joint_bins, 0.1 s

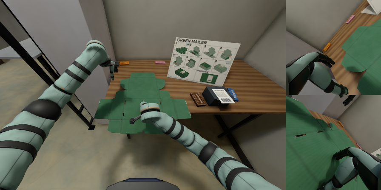R joints 48 16 -42 110 42 -116 88, 508 -3 792, 9 0 -100, 99 14 9, 81, tips 13 -11 103, 18 89 104, 3 90 105. L joints 76 38 -30 75 73 -102 64, 693 175 930, -1 0 -100, -100 4 1, 66, tips 13 0 104, 18 -79 105, 3 -79 105. Torso joints 165. Base. Head 0 34. Camera 200 1 1278, 68 0 -74, 0 -100 0

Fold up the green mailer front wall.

126 131 121 132 113 135 130 255 128 128 128 128 128 128 128 128 128 142 118 126 101 121 138 118 209 128 128 128 128 128 128 128 128 128 128 128 128 128 128 128
